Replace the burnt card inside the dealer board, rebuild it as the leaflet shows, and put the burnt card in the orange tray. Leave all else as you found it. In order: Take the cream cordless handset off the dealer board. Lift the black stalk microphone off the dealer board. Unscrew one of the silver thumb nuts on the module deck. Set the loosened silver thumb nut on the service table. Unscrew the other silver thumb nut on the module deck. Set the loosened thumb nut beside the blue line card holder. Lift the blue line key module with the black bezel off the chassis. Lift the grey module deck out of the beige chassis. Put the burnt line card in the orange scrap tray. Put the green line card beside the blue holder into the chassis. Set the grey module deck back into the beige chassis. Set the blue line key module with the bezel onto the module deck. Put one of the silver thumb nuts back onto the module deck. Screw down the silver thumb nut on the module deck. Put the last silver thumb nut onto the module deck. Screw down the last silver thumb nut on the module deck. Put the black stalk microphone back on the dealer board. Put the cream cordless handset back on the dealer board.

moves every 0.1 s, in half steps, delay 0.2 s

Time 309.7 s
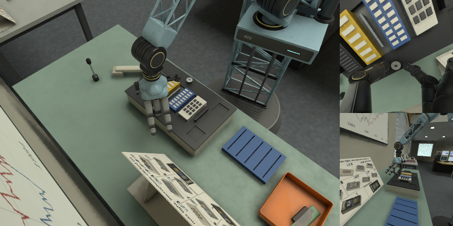C557 R477696387500600500537500407035t500469676i530625656m500528678r470625657e541550444

R500500500498396500500
R500500500500396500500
R500500500500396500500
R500500500500398500500e475508528
R500500502500398500500
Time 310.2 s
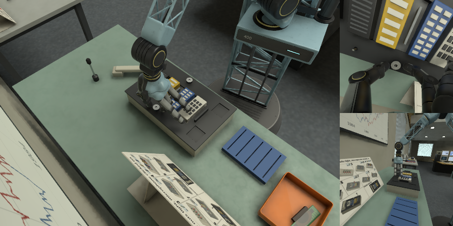C557 R477696387500600500596500473035t500469676i530625656m500528678r470625657e533551453

R502500500500398500500
R500502500500398500500
R500506500498396500500
R500506500498416500500
R500502500500456500500
